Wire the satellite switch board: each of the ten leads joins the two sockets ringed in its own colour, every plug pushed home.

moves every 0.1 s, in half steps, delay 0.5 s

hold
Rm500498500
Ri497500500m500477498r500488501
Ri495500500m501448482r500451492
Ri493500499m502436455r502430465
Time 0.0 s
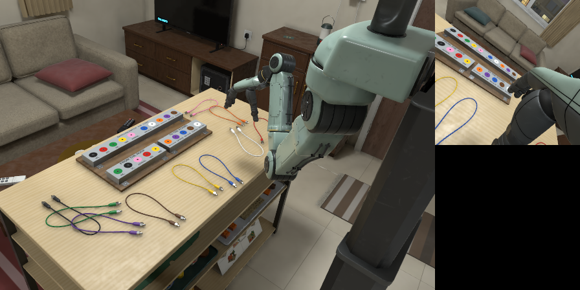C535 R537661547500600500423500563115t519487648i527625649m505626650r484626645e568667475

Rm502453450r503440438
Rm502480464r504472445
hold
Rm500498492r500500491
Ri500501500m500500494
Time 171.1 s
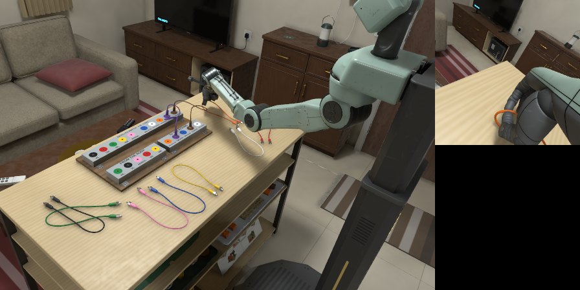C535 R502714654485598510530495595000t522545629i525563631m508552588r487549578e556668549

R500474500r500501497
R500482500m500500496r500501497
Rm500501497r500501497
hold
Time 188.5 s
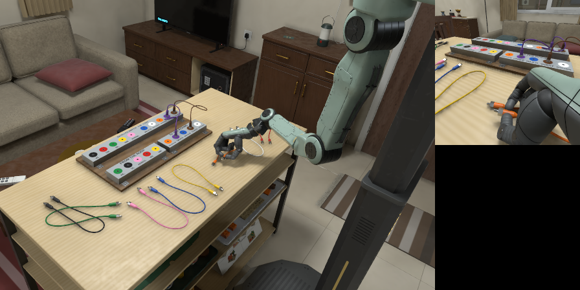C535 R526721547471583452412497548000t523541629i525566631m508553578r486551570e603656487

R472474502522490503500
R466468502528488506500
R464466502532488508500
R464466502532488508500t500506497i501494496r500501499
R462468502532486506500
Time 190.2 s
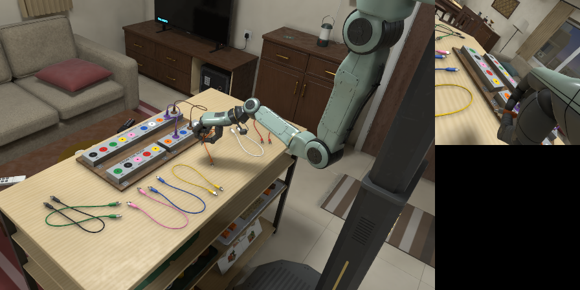C535 R499702552465593512407465503000t522541629i525566631m508554576r486552567e603656483

R466494500532488504500t500508496i501493496
R466496502534488504500t500506497i501495497
R466498502532488504500t500507497i501494497
R466498502532490504500t501508496i502493496
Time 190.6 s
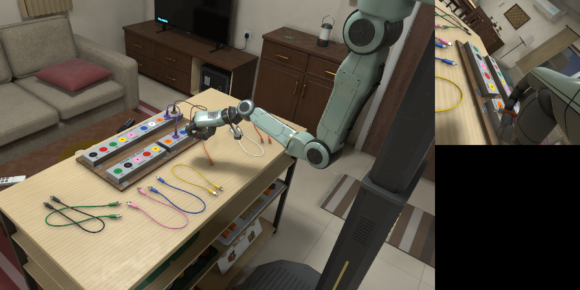C535 R492699553461587529408463488000t523541629i526566631m508554576r486552567e602656483

R466498502534490502500t500506497i501495497
R466500502534490502500t501507497i501494497
R464502502534490502500t500506497i500495497
R464502500534492500500
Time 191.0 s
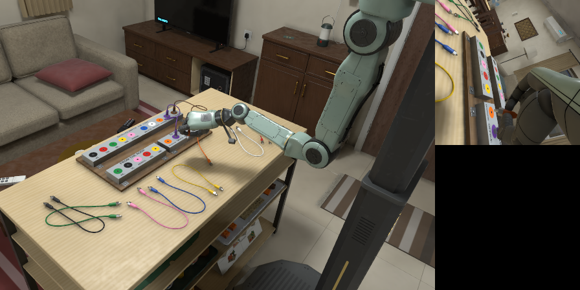C535 R484698554456577546411466470000t523541629i525566631m508554576r486552567e600656484

R466502502532492500500
R472504500526494499500
R480502501518496499500
R490500499510498499500
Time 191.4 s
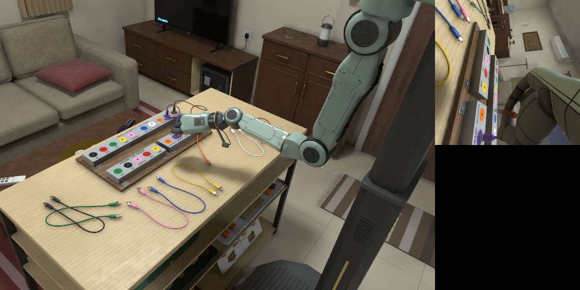C535 R476697556450562560414474456000t523541629i525566631m508554576r486552567e598656486

hold
hold
hold
R496516506496498498500
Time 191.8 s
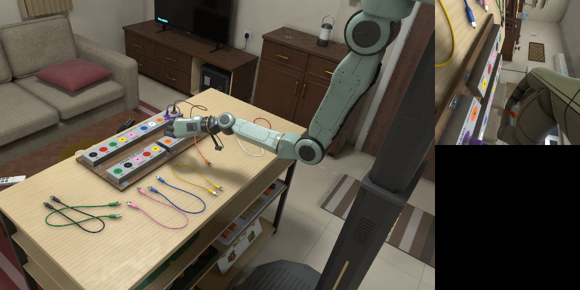C535 R469697557447547571417486446000t523541629i525566631m508554576r486552567e594655487

R491532512494498494500
R487534519494498494500
R483528523494498494500i501494497
R485522523496500496500i501495497
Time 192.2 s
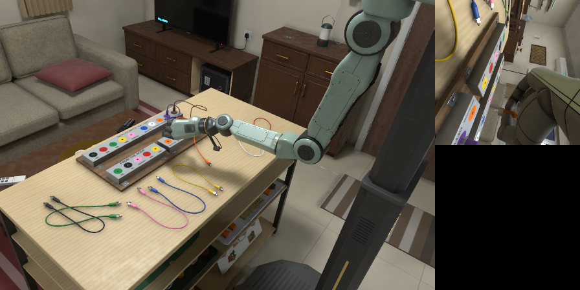C535 R467697557446544572417489445000t523541629i525566631m508554576r486552567e593655488

R487516519t500507497i501494497
R491512514t500506497i501495497
R496510508
R498508504
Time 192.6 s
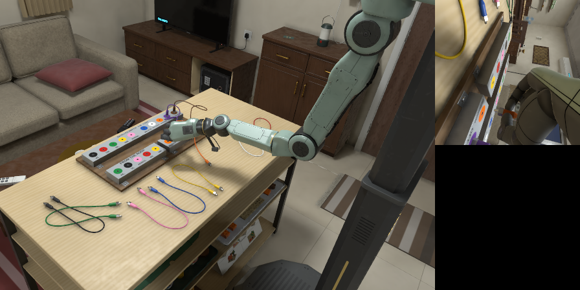C535 R465703560447548570418490444000t522541629i525566631m508554576r486552567e589654491

R498508502
R500508500
R500508500
R500508498
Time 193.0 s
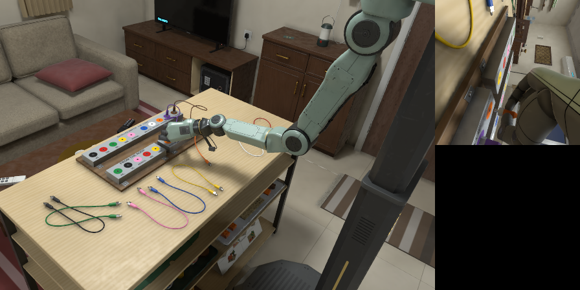C535 R463707563448550569417491444000t522541629i525566631m508554576r486552567e584653495

R500506500
hold
Rt501506497i501493497
Rt501508497
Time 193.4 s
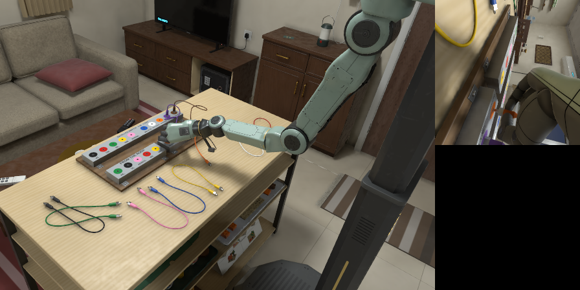C535 R462709564448550569417491445000t522541629i525566631m508554576r486552567e583652496

Rt502509496i502491496
Rt502512495i502489494r500500501
Rt503517491i503484490
R500504500t503518491
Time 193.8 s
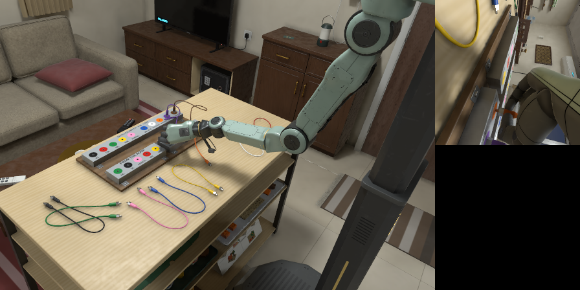C535 R462709564448550569417491445000t522541628i525566631m508554576r486552567e582652496

R502508500i504483490
R502512500
R502512500
hold
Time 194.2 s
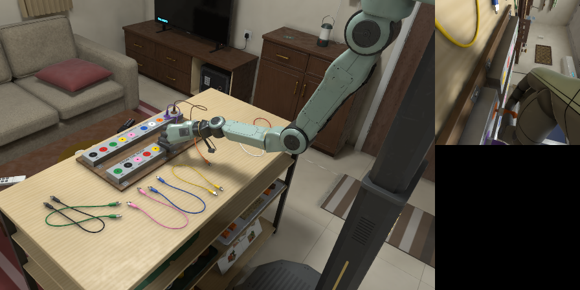C535 R462709564448550569417491445000t522541629i525566631m508554576r486552567e582652496

hold
hold
hold
R502512498t503520489i504481488r500500499
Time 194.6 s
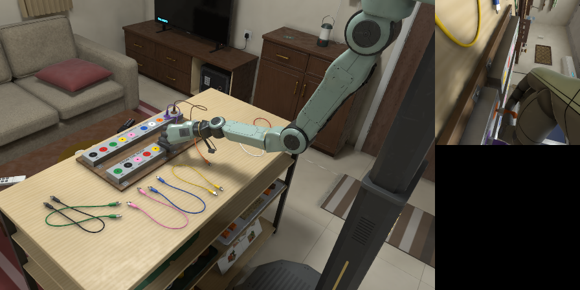C535 R462710564448550569417491445000t522542629i525566631m508554576r486552568e582652496

R502516500t504521488i505480486
R502522500t504522488i505479486
R504524500
R504524500
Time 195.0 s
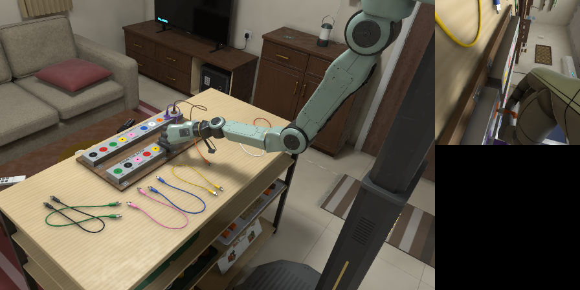C535 R463710564448550569417491445000t522542629i525566631m508554576r486552568e582652496

R506526500
R504524502
R504520502
R502512502
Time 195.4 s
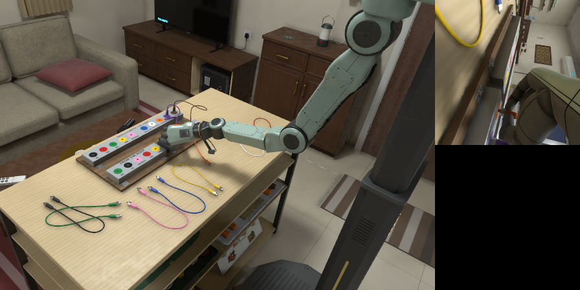C535 R463711564448549569417490444000t520542628i525566632m508554576r486552567e582652497

R502506500
hold
hold
R502502500t505520489i504480486
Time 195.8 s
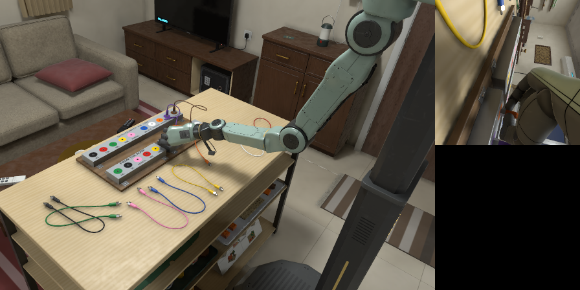C535 R463712564447549569417490444000t519543628i524567632m508554576r486552567e581652497

R502498500t505515492i504483489m500500499
R502494500t504511494i503487492
R502490500t503508496i502490494
R502484500t502506497i501492495
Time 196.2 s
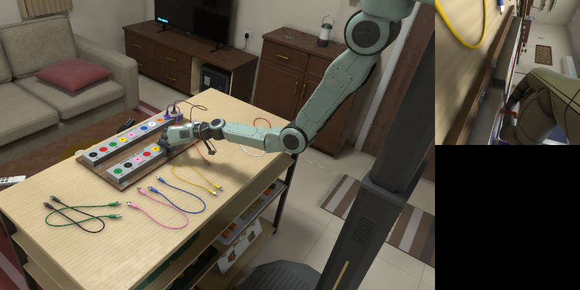C535 R463712564448550569417491444000t520543628i524567632m508554576r486552567e582652497

R502482500t500505497i498493495
R500484502500500500500t500504498i500494497
R500490502t499504498i501495497m500500501r500500501
Rt498503498m500499502r500499502
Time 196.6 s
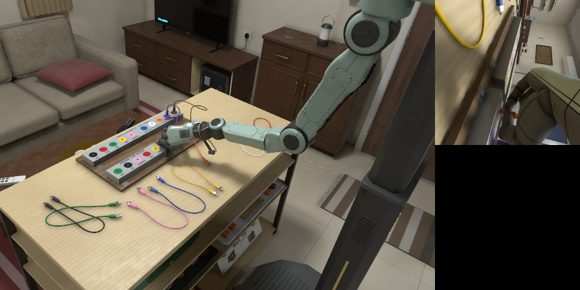C535 R463711564448550569417491444000t522542629i528567632m508554575r486552567e582652496

Ri500496497m500499503r500499503
Ri500496498m500499504r500499503
R502500500r500499503
Rt499502499i500497498r500499501
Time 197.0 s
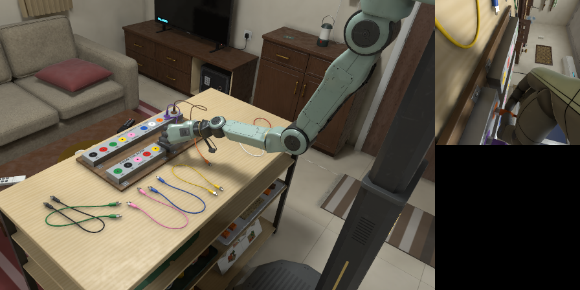C535 R463709564448550569417491444000t523542629i525566632m508554575r486552567e583652496

Rt500501500i500499499m500500499r500500499
Rt501500500i500500499m500500498r500501498
Rt501499500i500501500
Rt500498500i500501500
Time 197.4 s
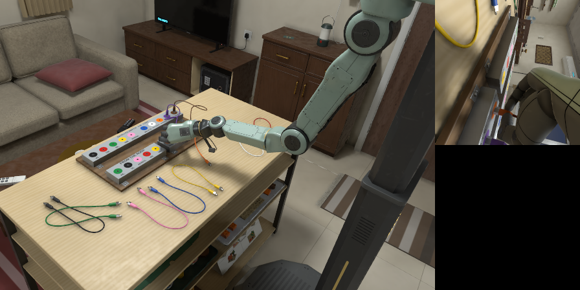C535 R463709564448550569417491444000t522542629i525566632m508553579r486551571e583652496

Rt500498500i500501500
Rt500496500i500503500
Rt500496500i499505500
Rt500498500
Rt500501500i500504499m500499505r500498505
R502500496t500501500i500503499m500500507r500499506
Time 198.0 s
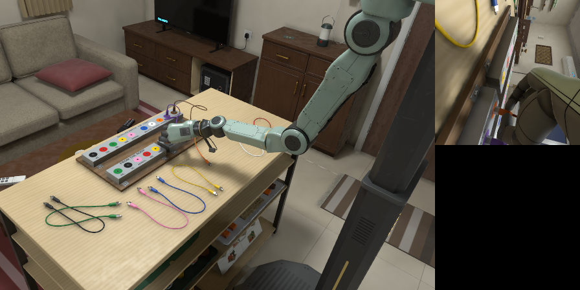C535 R463709564448550569417491444001t523540629i524568632m508553578r486551569e583652496

R511494483m500500507r500499507
R522486467m500500507r500499505
R528470460r500499504
R528458458
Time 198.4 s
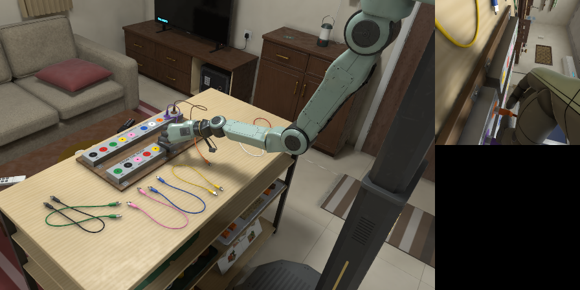C535 R463709564448550569417491444007t523537629i524573632m508553578r486551570e583652496

R524456461
R520462469m500500501
R511478485
R502494496
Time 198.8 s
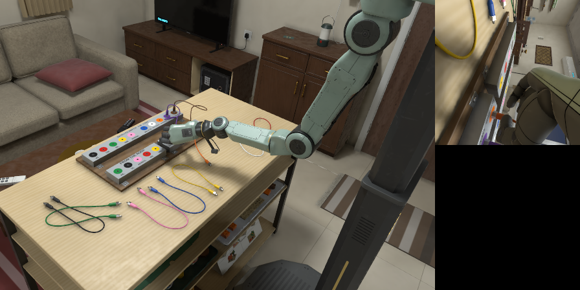C535 R466707559448550569417491444007t522538629i524575631m508552587r487549578e587654492

hold
hold
hold
R500498500
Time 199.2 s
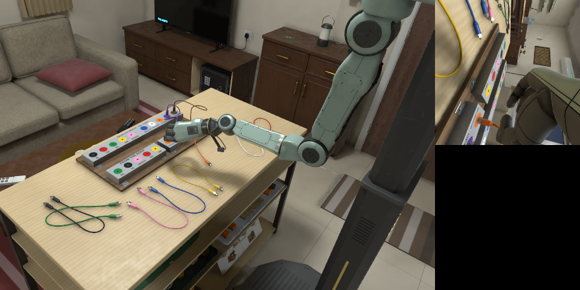C535 R472698551448550569417491444007t522538629i524575631m508552589r486549579e596656485

Re502508500
Re502518498
Re504528498
R500498500e504534498
Re502538498
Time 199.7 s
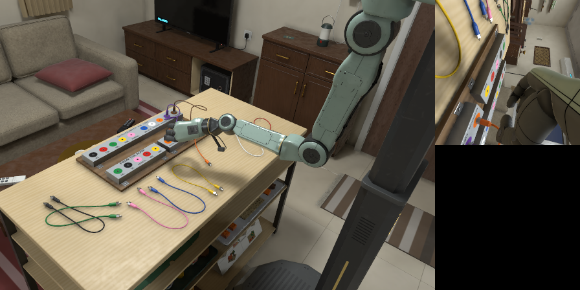C535 R471698551448550569417491444007t522538629i524575631m508552590r486549579e597656485

Re502538498
Re500536500
R500500500e500534500
Re500530500
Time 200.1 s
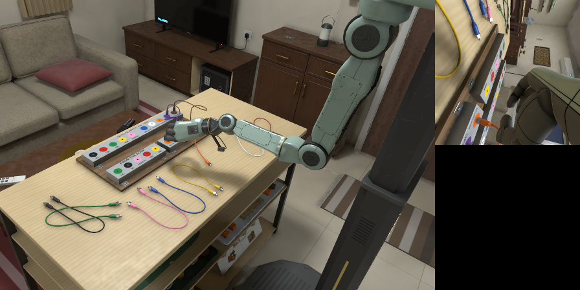C535 R471698551448550569417491444007t522538629i524575631m508552590r486549579e597659485

R500500500e500522500
R500502500e500514500
hold
R500500500
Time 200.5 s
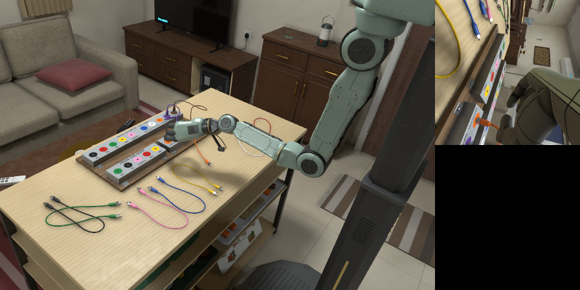C535 R472698551448550569417491444007t522538629i524575631m508552590r486549579e598667485

hold
hold
R506500502494498496500
R512496503486498491500
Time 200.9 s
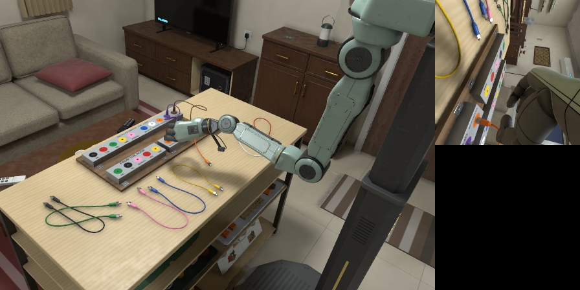C535 R472698551448550569417491444007t522538629i524575631m508552590r486549579e598673485

R518494505477498487500
R524494505471496482500
R526494505471496478500
R526498505469496478500
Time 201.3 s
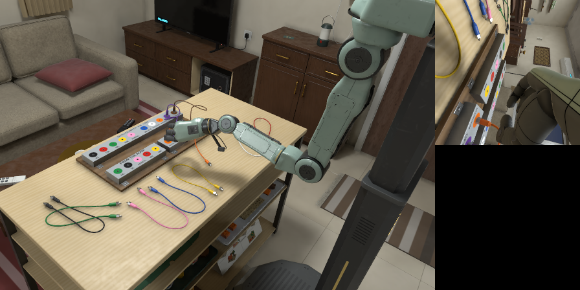C535 R472698551448551569417491444007t522538629i524575631m508552590r486549579e598673485

R526500507469496478500
R526502505469498478500
R526504505469498476500
R526506505471496476500
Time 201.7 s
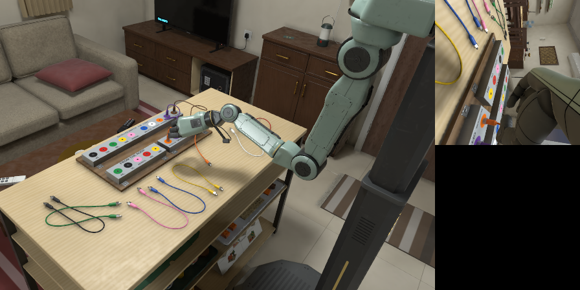C535 R476697551453567557418490444007t522538629i524575631m508552590r486549579e595672487

R522508505471496478500
R518510505469498478500
R518512505469498476500
R518514505471496476500
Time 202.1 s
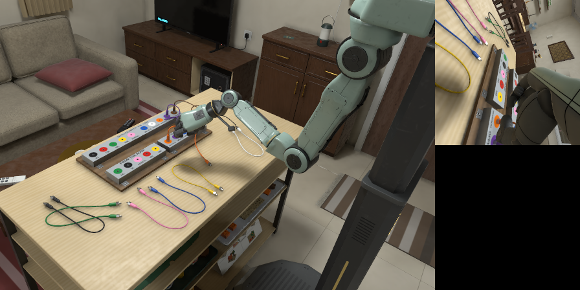C535 R483698552464585538418490444007t522538629i524575631m508552590r486549579e589671494

R516516505471496478500
R516516505471498478500
R516518503471498476500
R518522503471498476500
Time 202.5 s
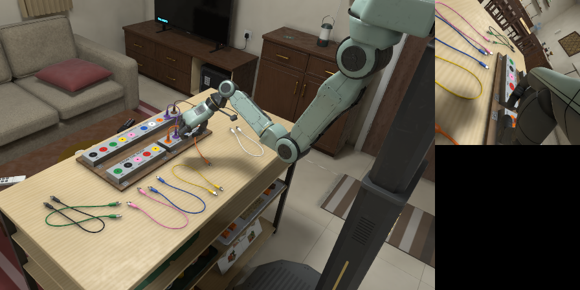C535 R488701552478596517418492444007t522538629i524575631m508552590r486549579e582668503

R518524503471498478500
R516526503471498478500
R516526503473498478500
R516526503475498479500
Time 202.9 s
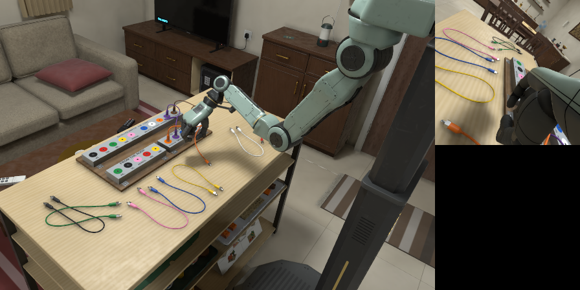C535 R493704552495600495418493443007t522538629i524575631m508552590r486549579e576663512

R516524505477500481500
R514522503479500483500
R512520503483500485500
R510516501489502489500
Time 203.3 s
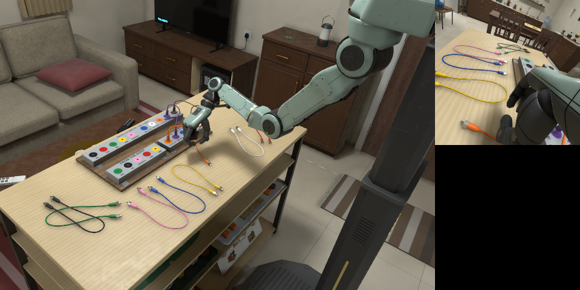C535 R497710551512595473418494443007t522538629i524575631m508552590r486549579e569656522

R508510500492502492500
R506506500
hold
hold
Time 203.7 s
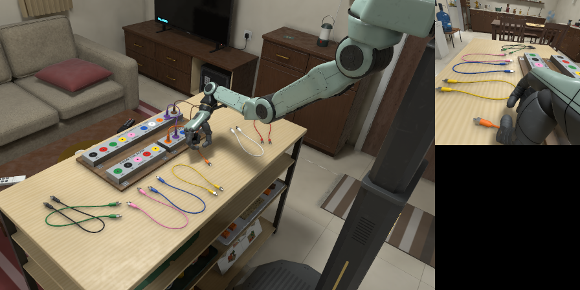C535 R501715551526586457418496444007t522538629i524575631m508552590r486549579e562647532

hold
R511512485
R522526471
R528534464
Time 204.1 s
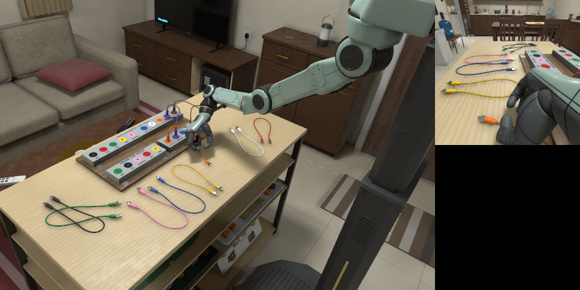C535 R503716551529583452417497445007t522538629i524575631m508552590r486549579e559641537

R526532467
R519528477
R509524486
R504522494
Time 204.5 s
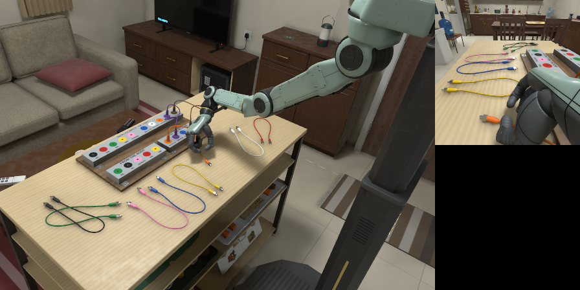C535 R504718549529583452417498444007t522538629i524575631m508552590r486549579e560643536

R502520498
R500512500
R502512498500500500500t499501500i500498500
Rt499503501i501495500
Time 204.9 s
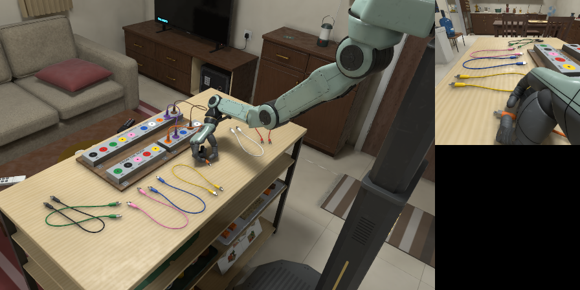C535 R509725543529583452417498444007t522538629i524575631m508552590r486549579e566651529

R500510498i500495500
Ri500495500
Rt498502501i500495500
Rt498502501i501495500
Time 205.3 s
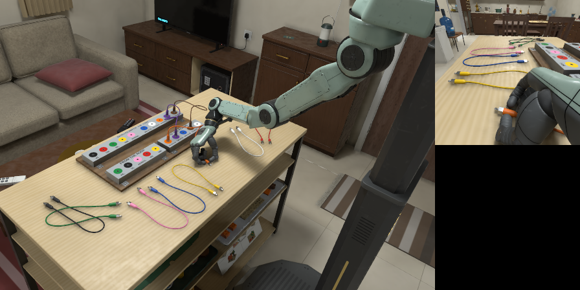C535 R509727543528584453417497444006t524538628i524575631m508552590r486549579e565650529

Rt498498501i500499500
Rt499503499i501496498m500500499r500500499
Rt499508496i502492495m500500496r500500496
Rt499512495i502489494
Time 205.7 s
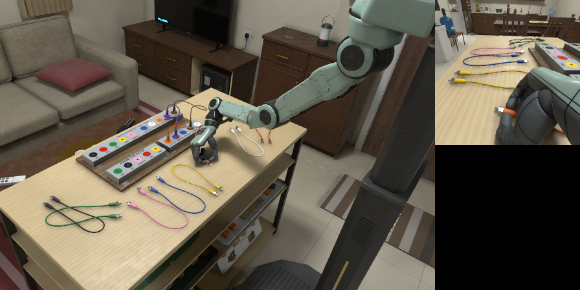C535 R509727543528584453417497444002t524540628i524570631m508552590r486549579e566651529

Rm500500496
R502502498m500500496r501500497
R502494498m500500496r501500497
R502484498m500500496r500500497
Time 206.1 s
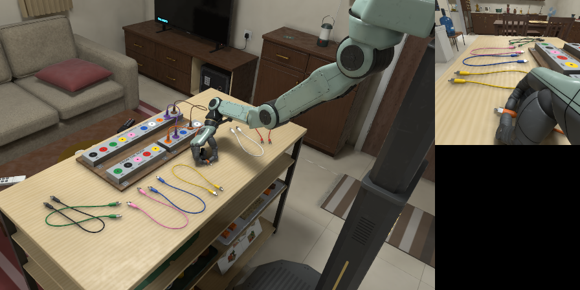C535 R509727543528584453417497444000t524540628i525567631m508552589r486549579e566651529

R500476500t500509496i501492496m500500496r500501497
R500472500t500505498i501495498m500500496r500501497
R500472500t500504498i501496498m500500496r500501497
R500484500m500501497r500501497
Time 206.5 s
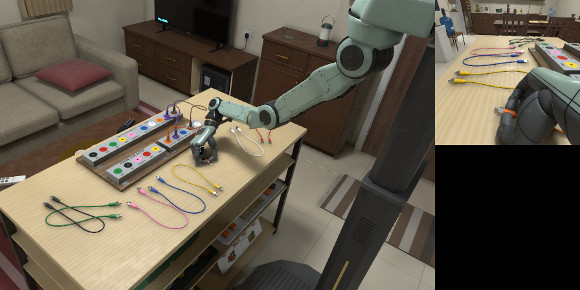C535 R509727543529584453417497444000t523541628i525566630m508552583r487549575e566651529

R500494500r500501497
Rm500502499
hold
R498498498
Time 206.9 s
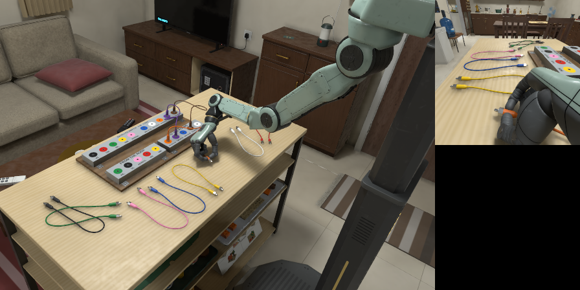C535 R509722543529583453417497444000t523541628i525566630m508552578r487550571e567653527

R490482495502502500500
R482462491506504498500
R475444485510506499500
R471434480514506501500t501506497i501495497r500501500
R467428480516508503500t501508497i501493497
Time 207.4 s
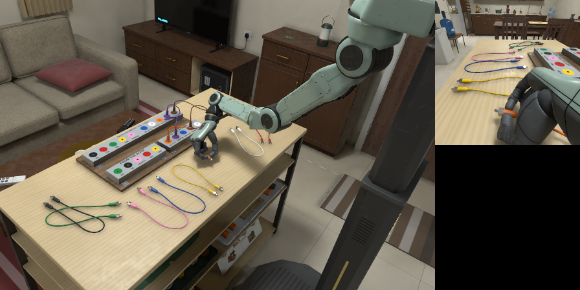C535 R509720543529583453417497444000t523541628i525566630m508554576r487551567e568653526

R463420478516512503500t501509496i501492496
R459414478518514503500t501510495i502491495
R457412476520514503500t501511495i502490495
R453412475522516503500t501512495i502489495
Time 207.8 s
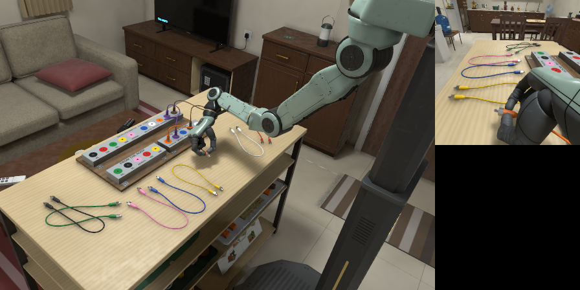C535 R506713541528585456415500447000t523541628i525566630m508554576r487551567e569656522

R447414479522516503500
R441416483522516503500i502489494
R437420488524516501500
R432424492524516501500
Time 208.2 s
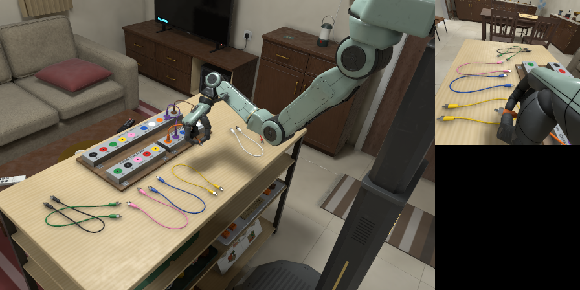C535 R497695537523591466411505454000t523541628i525566630m508554576r487552567e569659515

R426428496522514501500t501511494i501490494
R420434499522514501500t501509495i500492495
R416442505522516501500t501508496i500493496
R413450509522516501500t501509496i501492496
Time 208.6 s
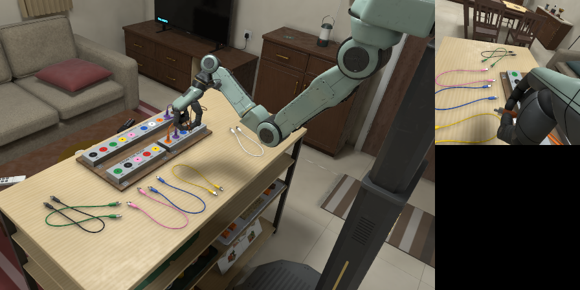C535 R484674533517597482406510469000t523541629i526566631m508554576r487552567e561656512

R411456515524516501500t501510495i502491495
R409462523526516503500t502511495i502490494
R410470533526516503500t501512494
R415480545526518501500
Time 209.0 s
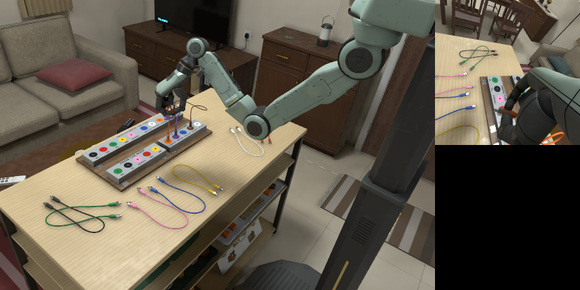C535 R469661533516599495403514480000t523542629i526566631m508554576r487552567e550650512

R422490562528518502500
R434496574530516502500
R447504585530516502500
R461510590528518502500
